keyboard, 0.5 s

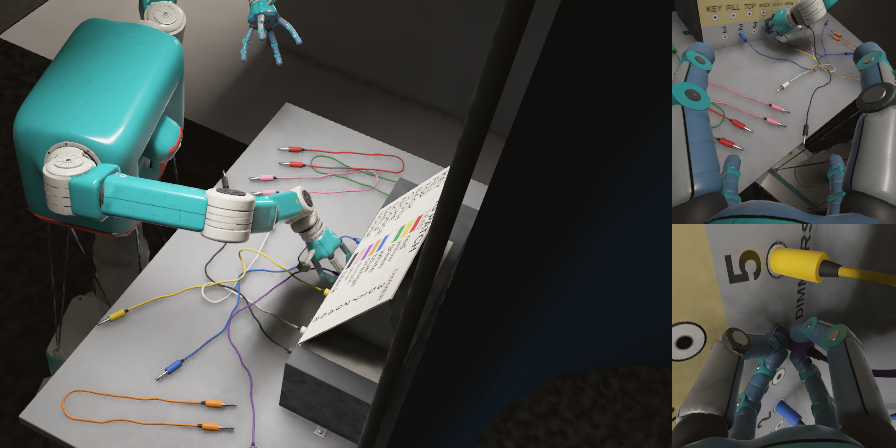R 206 1455 1143, 61 75 -25, -20 46 86, 9, tips 0 -6 119, 16 0 123, 0 17 123, -5 0 118. L -5 1216 1643, 26 40 -88, -32 -82 -47, 126, tips 0 72 123, 72 0 123, 0 -72 123, -72 0 123. Base. Camera 1513, 10 74 66, 99 -13 0

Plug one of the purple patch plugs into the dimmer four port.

R> a25 r20 w10 z33 thumb 0 -29 9 index 37 0 15 middle 0 36 15 ring -33 0 13 L> d49 f48 s25 i18 e11 j11 x34 thumb 0 -14 0 index -19 0 0 middle 0 19 0 ring 19 0 0
